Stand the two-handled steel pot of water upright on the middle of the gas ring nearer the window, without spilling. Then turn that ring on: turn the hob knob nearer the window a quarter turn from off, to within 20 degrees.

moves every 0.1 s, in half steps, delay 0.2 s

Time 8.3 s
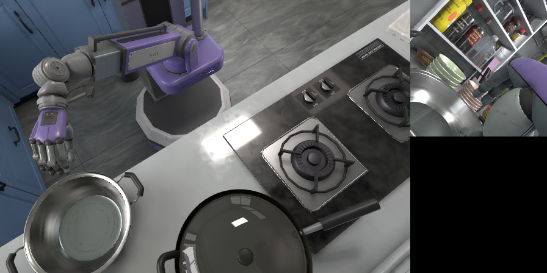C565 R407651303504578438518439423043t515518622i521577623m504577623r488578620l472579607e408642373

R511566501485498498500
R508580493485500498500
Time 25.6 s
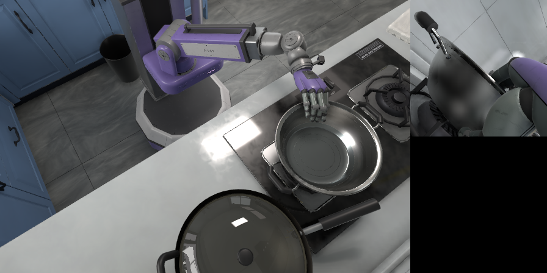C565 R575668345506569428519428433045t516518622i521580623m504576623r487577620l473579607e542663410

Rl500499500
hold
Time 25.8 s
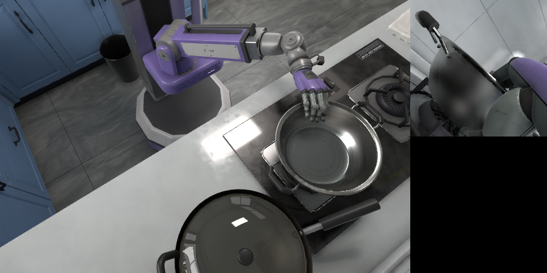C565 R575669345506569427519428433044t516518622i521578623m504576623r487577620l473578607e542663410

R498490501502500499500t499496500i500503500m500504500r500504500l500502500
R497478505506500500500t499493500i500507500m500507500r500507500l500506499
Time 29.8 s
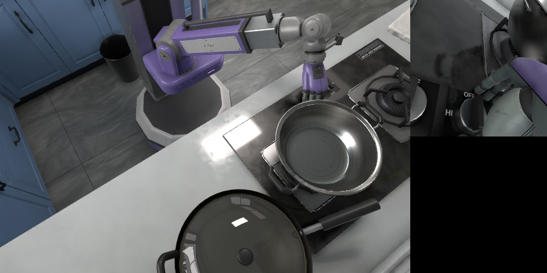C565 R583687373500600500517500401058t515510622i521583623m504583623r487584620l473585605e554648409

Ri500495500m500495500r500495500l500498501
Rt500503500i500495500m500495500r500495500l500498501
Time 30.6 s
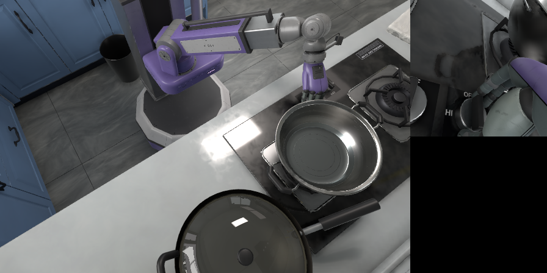C565 R583687372500600500517500401039t515517622i521571623m504571623r487571620l473576608e554648409

Rt500509498i500494499m500498499l500495500
Rt502525493i500485498m501494498l500494500
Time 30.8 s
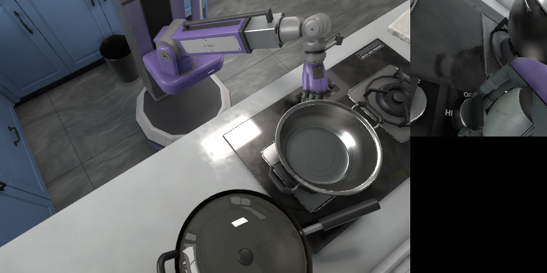C565 R583687372500600500517500401038t515517623i521572623m504569623r487567620l473572608e554648409

Rt504539485i499478495m501490496
Rt505541482i499477493m501488495
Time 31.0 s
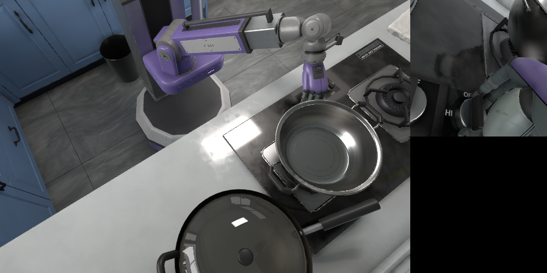C565 R583687372500600500517500401036t515518622i521570623m504568623r487565620l473569608e554648409

R497500499500490500500t505542482i499475493m500485495r500499500
R497500499500472500500r500497500l500498500
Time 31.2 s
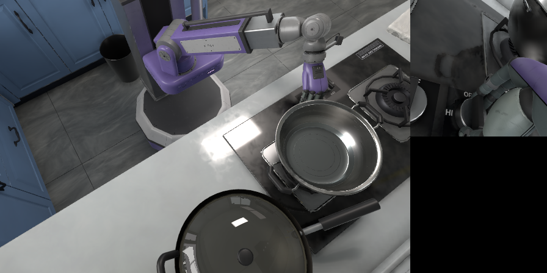C565 R583687373500600500517500401034t515520622i521570623m504568623r487564620l473566608e554648409

R499500498500454500500t504541482i499474493m501485495
R499500498500440500500t502541482
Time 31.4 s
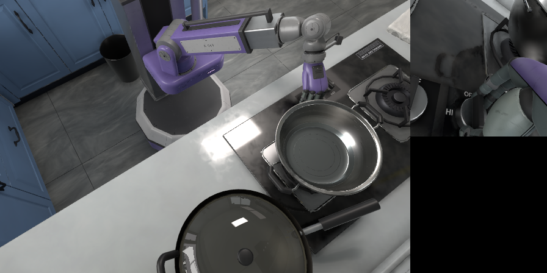C565 R582687373500600500522500402033t517521622i522570623m503568623r487564620l473566608e552648409

R499500498500430500500
R499500498501424497500
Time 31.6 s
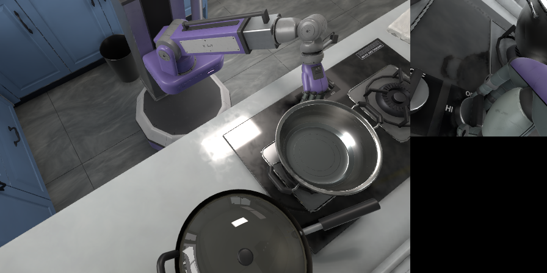C565 R582687373500600500538500407033t520521622i522570623m503567623r487562620l473564608e548649407

R499500498501418497500t498541482i498473492m501487495
R499500498499414498500
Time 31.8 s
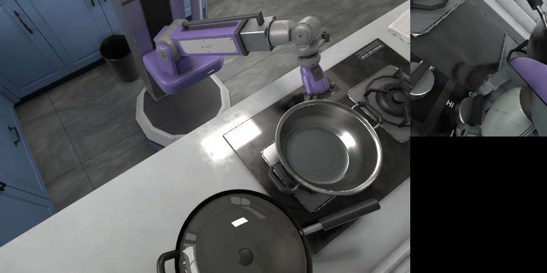C565 R582687372499600500559500419033t520521622i522570623m504567623r487561620l473564608e543649403

R497500499500412500500t496540482
R497500499500414500500
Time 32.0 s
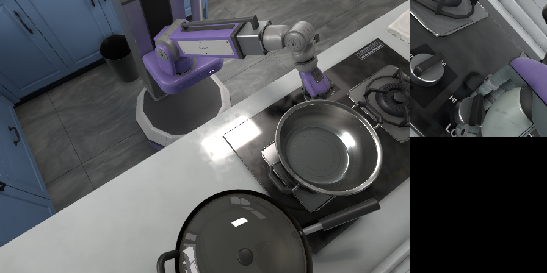C565 R583687373500600500579500438032t521521622i521571623m503567623r487561620l473564608e540649398

R497500499502418499500
R497500497501424497500
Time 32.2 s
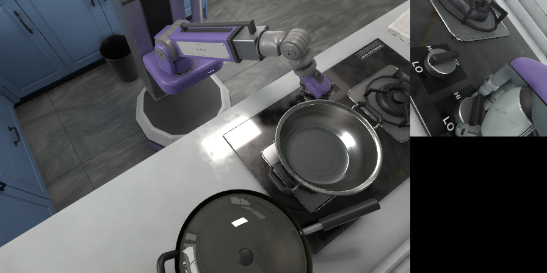C565 R583687373499600500594500465032t521522622i520571623m503567623r487561620l473564608e538648391

R495500497499432498500t494539483
R495500497500440500500
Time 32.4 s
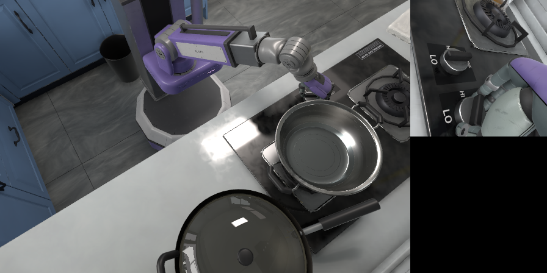C565 R583687373500600500600500491032t521522622i520571623m503567623r487561620l473564608e538648385

R495500497500456500500
Rt493538483m502485494
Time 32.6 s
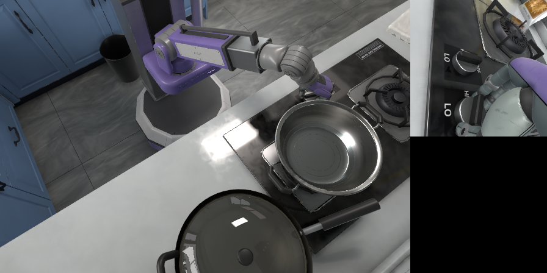C565 R583687373500600499599500513032t520522622i520572623m503568623r487561620l473564608e540648380

R497500497500492500500
hold
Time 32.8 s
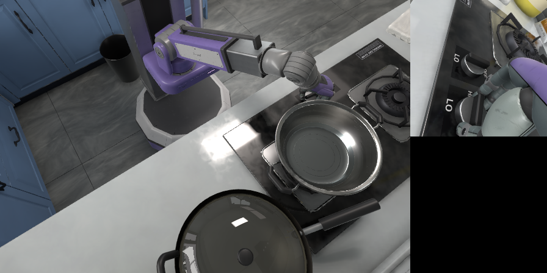C565 R583687373501600500597500525033t520522622i520572623m503568623r487561620l473564608e540648378

hold
hold
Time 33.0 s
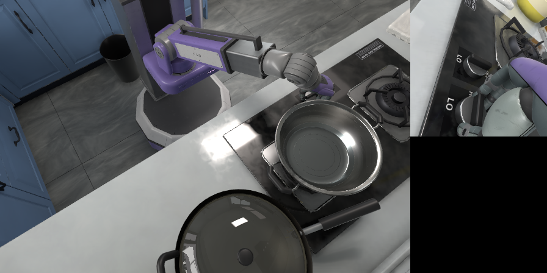C565 R583687373500600500596500526033t519522622i520572623m504568623r487561620l473564608e540648378

R497498499500500500500t493538483
hold
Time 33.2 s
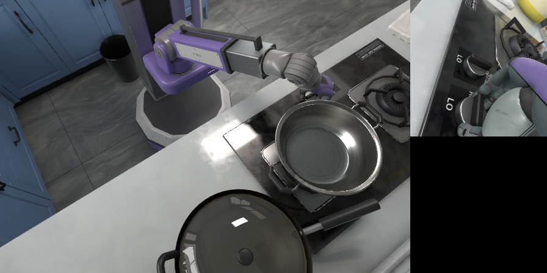C565 R583687373501600500596500526033t519522622i520572623m504568623r487561620l473564608e540648378

hold
hold
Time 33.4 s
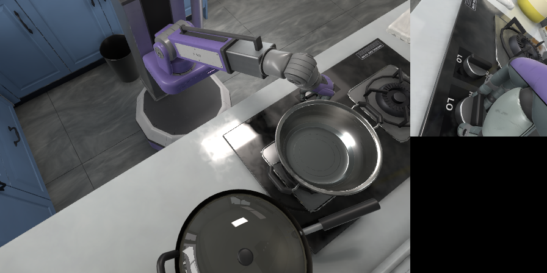C565 R583687373501600500597500526033t517522622i520571623m504569623r487561620l473564608e540648378

Rt498534487i500474493m501485494
Rt496516496i500488498m501493498
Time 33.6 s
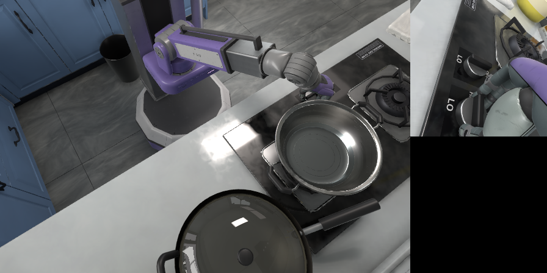C565 R583687373501600500597499526033t516522622i521571623m504569623r487561620l473564608e540648378

R496500495t500500499i499500500m500501500
R496500495t500500499i499501500r500501500l500501500
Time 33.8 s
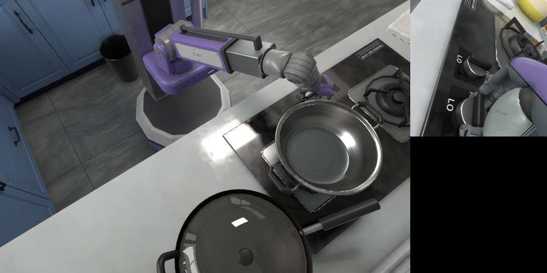C565 R583687373501600500597499526033t516522622i521571623m504569623r487561620l473564608e540648378

R496500495500498500500t499500500m500501500
Rt499499500i499500500r500502500l500502500
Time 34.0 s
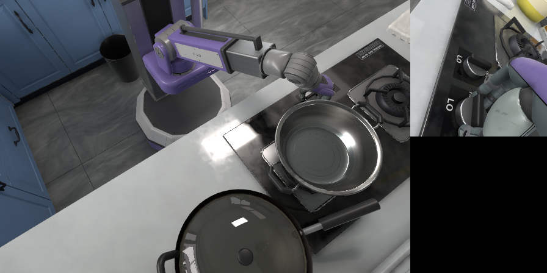C565 R583687373501600500597499526036t517521622i521574624m504571624r487561620l473564608e540648378

Rt499499500i499500500m500501500r500503500l500503500
Rt499496500i499503500m500505500r500507500l500507500
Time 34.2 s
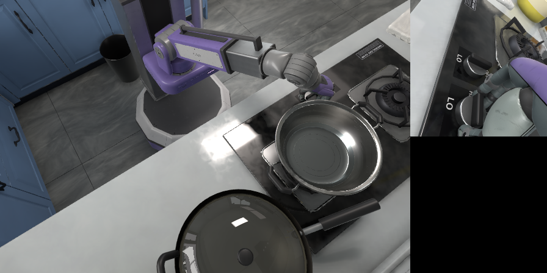C565 R583687373501600500596499527038t517520622i521575624m504571623r487562620l473565608e540648377

Rt499495500i500505499m500509499r500509500l500513499
Rt499494500i500508498m500513499r500515500l499515498
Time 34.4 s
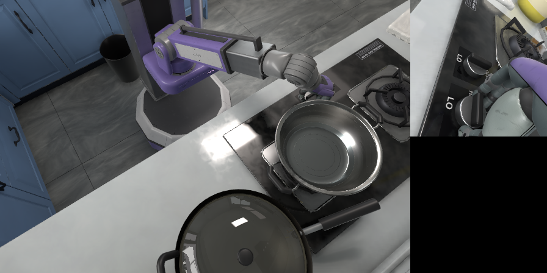C565 R583687373501600500596499527039t517519622i521576624m504571623r487563620l473566608e540648377

Rt499492500i501508499m501515499r500512500l499514498
Rt499488500i501508500r500514500l499511497
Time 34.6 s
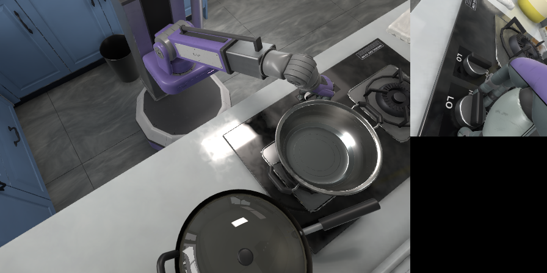C565 R583687372500600500596500527047t516516622i520579623m504578623r487571620l473575607e540648377

Rt499485500i500506500m500508500r500514500l500510497
Rt499486500i500506500r500512500
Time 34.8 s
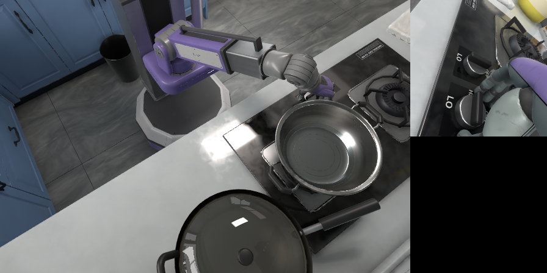C565 R583687372500600500596500527059t515512622i521585622m504587622r487580620l472584606e540648377

hold
Rt500499500l500502499
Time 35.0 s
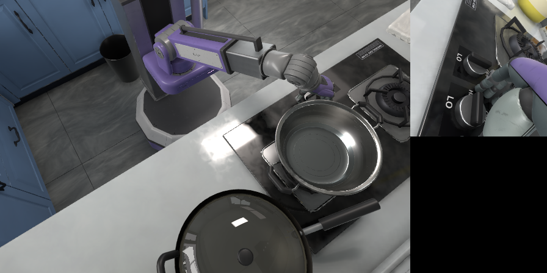C565 R583687372500600500596500527072t515502622i521589623m504591622r487589620l472590604e540648377

Rt501504500i500501500
Rt501505500
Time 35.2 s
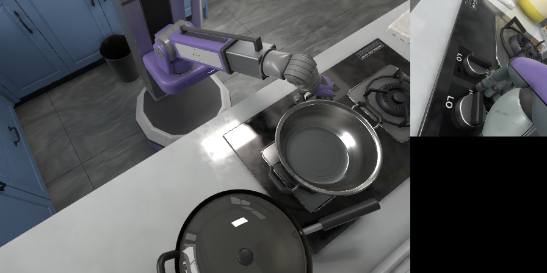C565 R583687372500600500596500527080t514497622i521592622m504592622r487593620l472592603e540648377

Rt500504500
Rt500503500
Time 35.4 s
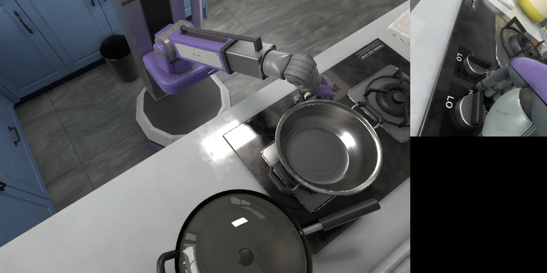C565 R583687372500600500596500527078t515500622i521592622m504592622r487593620l472593603e540648377

R497496499
R497490499
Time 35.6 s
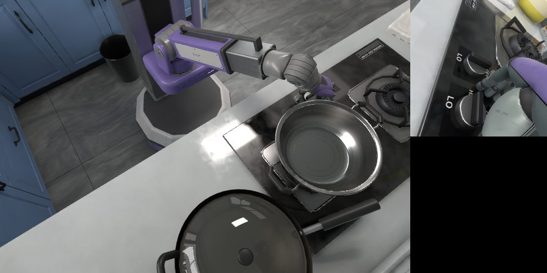C565 R583687372500600500596500527076t515502622i521592622m504592622r487593620l472593603e540648377

R498482501
R497464503t500499500
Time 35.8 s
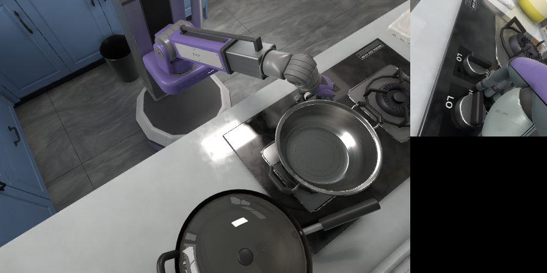C565 R583687372500600500596500527074t515503622i521592622m504592622r487593620l472593603e540648377

R495444506
R492432509
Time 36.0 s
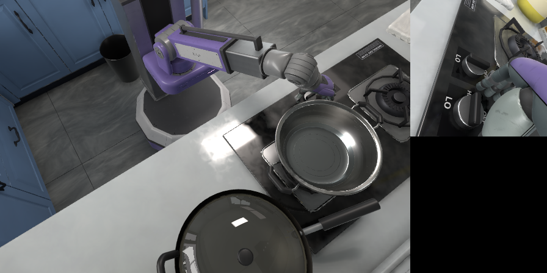C565 R583686372500600500596500527074t515503622i521592622m504592622r487593620l472593603e540647377

R490430514
R488444514
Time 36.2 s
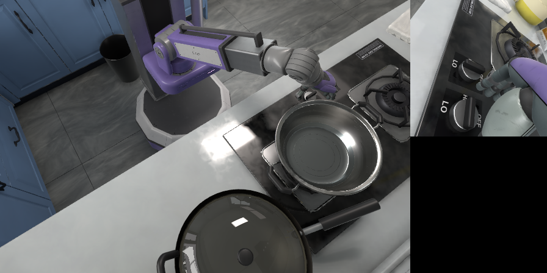C565 R582681373500600500596500527075t515503622i521592622m504592622r487593620l472593603e540642377

R491462511
R495480506
